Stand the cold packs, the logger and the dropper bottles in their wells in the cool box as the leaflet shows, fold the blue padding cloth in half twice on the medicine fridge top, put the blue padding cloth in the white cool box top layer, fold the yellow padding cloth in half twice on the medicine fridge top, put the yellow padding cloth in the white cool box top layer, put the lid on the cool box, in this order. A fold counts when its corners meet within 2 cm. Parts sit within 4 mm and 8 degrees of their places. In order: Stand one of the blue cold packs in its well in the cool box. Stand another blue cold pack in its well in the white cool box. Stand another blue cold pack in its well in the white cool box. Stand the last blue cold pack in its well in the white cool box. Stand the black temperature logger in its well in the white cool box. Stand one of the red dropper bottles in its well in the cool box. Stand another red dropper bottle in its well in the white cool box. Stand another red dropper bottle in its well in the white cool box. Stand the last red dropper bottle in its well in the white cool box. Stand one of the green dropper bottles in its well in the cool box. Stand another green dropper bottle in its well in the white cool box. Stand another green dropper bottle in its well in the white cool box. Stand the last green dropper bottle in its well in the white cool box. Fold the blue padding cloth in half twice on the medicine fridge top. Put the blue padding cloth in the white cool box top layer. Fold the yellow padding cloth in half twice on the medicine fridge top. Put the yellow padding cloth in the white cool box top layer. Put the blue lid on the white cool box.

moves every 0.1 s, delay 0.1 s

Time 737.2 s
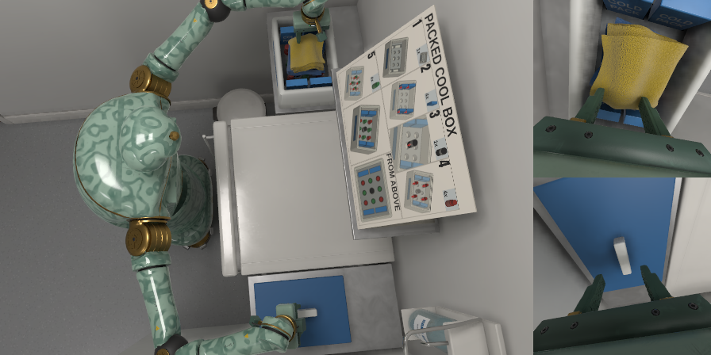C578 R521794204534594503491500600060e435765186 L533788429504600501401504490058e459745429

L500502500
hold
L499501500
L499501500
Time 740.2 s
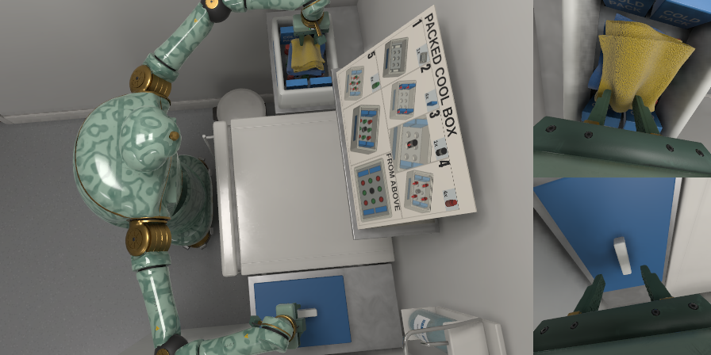C578 R521794204534594503491500600060e435765186 L533792429504600501401504490037e459747430

hold
hold
hold
L500500500500500500494
L500501500
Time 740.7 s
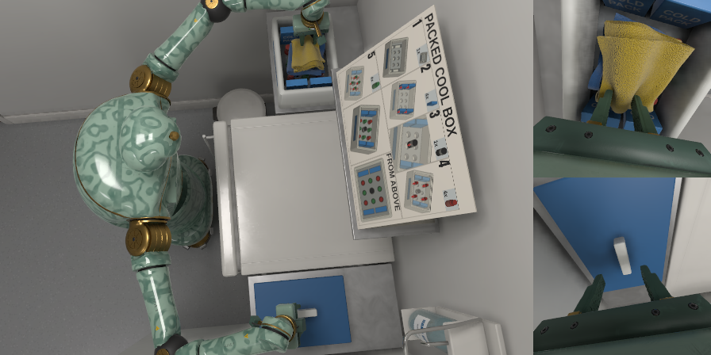C578 R521794204534594503491500600060e435765186 L533792429504600501401504490032e459747431

hold
hold
L499500500500500500494
L499501500
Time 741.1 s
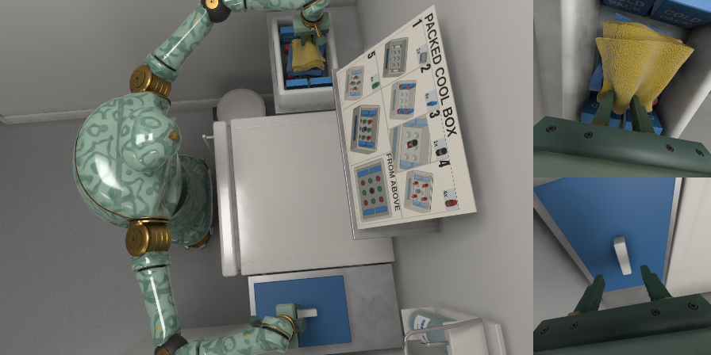C578 R521794204534594503491500600060e435765186 L533793429503600501401504490028e459747430

hold
hold
hold
L500501500500500500496
L500501500500500500509
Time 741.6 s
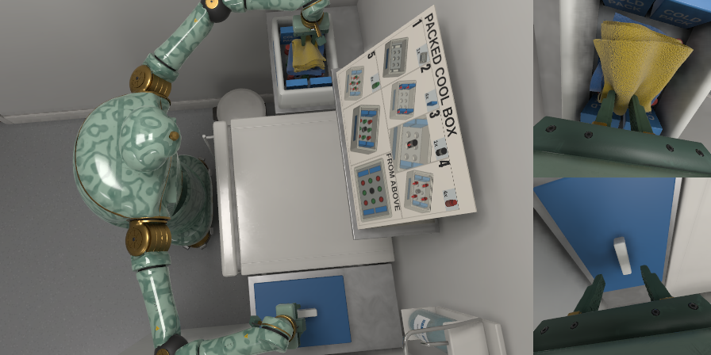C578 R521794204534594503491500600060e435765186 L533793429503600501401503490024e459747431

L500499500
L499499500
hold
hold
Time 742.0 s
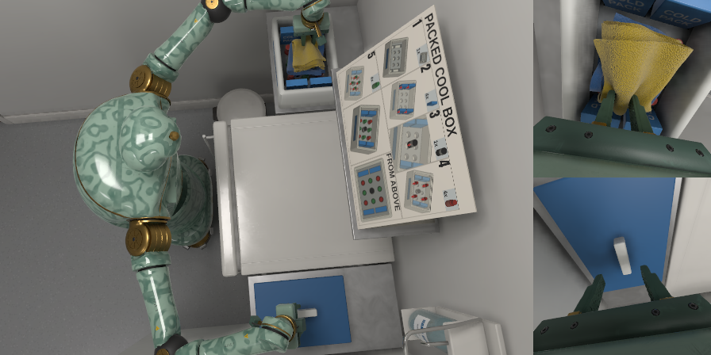C578 R521794204534594503491500600060e435765186 L533793429503600501401503490024e459747430

hold
L500500500500500500492
hold
hold
